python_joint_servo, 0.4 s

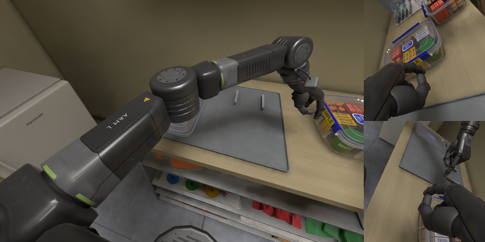R joints 97 71 -75 64 120 -99 -74, 460 -478 1021, 0 0 -100, 26 97 0, 0, tips 33 78 95, 29 110 122, 5 40 64, -10 37 59, -22 38 54. L joints 97 -13 -81 39 99 -63 -26, 566 -198 977, 0 0 -100, -27 96 0, 0, tips 33 -78 95, 29 -110 121, 6 -40 64, -10 -38 59, -22 -38 55. Torso joints 248. Base. Head 19 43. Camera 111 27 1335, 63 24 -74, 33 -94 -3
right.servo_j([1.693, 1.234, -1.301, 1.120, 2.097, -1.720, -1.296])
right.gripper.move(0.000)
right.move_thumb(0.033, 0.078, 0.095)
right.move_index(0.029, 0.110, 0.122)
right.move_middle(0.005, 0.040, 0.064)
right.move_ring(-0.010, 0.037, 0.059)
right.move_little(-0.022, 0.038, 0.054)
left.servo_j([1.685, -0.225, -1.409, 0.679, 1.735, -1.098, -0.446])
left.gripper.move(0.000)
left.move_thumb(0.033, -0.078, 0.095)
left.move_index(0.029, -0.110, 0.121)
left.move_middle(0.006, -0.040, 0.064)
left.move_ring(-0.010, -0.038, 0.059)
left.move_little(-0.022, -0.038, 0.055)
torso.move(0.248)
base.move(0.000, 0.000, 0.000)
head.move(0.340, 0.751)

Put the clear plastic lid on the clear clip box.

right.servo_j([1.692, 1.233, -1.301, 1.112, 2.097, -1.721, -1.301])
right.move_thumb(0.033, 0.079, 0.095)
right.move_little(-0.021, 0.038, 0.054)
left.servo_j([1.686, -0.233, -1.409, 0.668, 1.735, -1.100, -0.450])
left.move_middle(0.006, -0.040, 0.065)
left.move_ring(-0.009, -0.038, 0.060)
left.move_little(-0.022, -0.038, 0.054)
base.move(-0.004, 0.050, 0.015)
